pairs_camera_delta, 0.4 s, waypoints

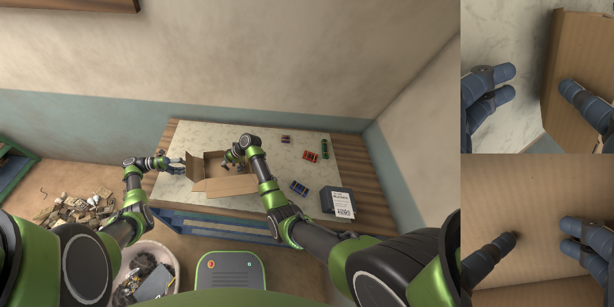R 16 79 947, 0 55 83, 100 -3 2, 40, tips 0 -28 145, 12 28 147, -12 28 147. L -236 71 912, 80 21 56, 57 -53 -62, 39, tips 0 28 145, 12 -28 146, -12 -28 147. Base. Head 0 56. Camera 1718, 0 -56 -83

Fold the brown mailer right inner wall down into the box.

R: position x=+0 y=+6 z=+7 rotation rx=-0.2 ry=-0.1 rz=+0.0 grip=+1 thumb thumb_x=+0 thumb_y=-3 thumb_z=+1 index index_x=+0 index_y=-2 index_z=+0 middle middle_x=+0 middle_y=-3 middle_z=+0 | L: position x=+64 y=-21 z=-25 rotation rx=-0.1 ry=+1.0 rz=+0.5 grip=+1 thumb thumb_x=+0 thumb_y=+0 thumb_z=+0 index index_x=+0 index_y=+1 index_z=+0 middle middle_x=+0 middle_y=+0 middle_z=+0 | head pan=+0.1 tilt=+0.0
